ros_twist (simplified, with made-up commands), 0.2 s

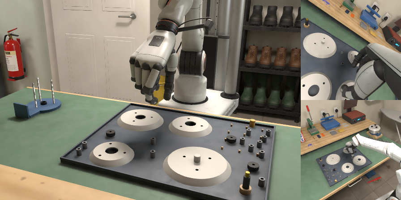R 617 135 935, -1 0 -100, 100 -1 -1, 38, tips 22 21 175, 23 100 158, 9 62 106, -14 57 94, -31 55 85. Base. Camera 1359 528 1263, -81 -46 -36, -50 87 0

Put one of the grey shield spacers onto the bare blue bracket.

twist: {linear: {x: 0.098, y: 0.018, z: -0.064}, angular: {x: 0.00, y: -0.02, z: -0.02}}
gripper: {position: 0.027}
thumb: {thumb_x: 0.005, thumb_y: 0.026, thumb_z: -0.056}
index: {index_x: 0.002, index_y: -0.016, index_z: 0.000}
middle: {middle_x: 0.000, middle_y: 0.000, middle_z: 0.000}
ring: {ring_x: 0.000, ring_y: 0.000, ring_z: 0.000}
little: {little_x: 0.000, little_y: 0.000, little_z: 0.000}
cmd_vel: {linear: {x: 0.000, y: 0.000}, angular: {z: 0.00}}
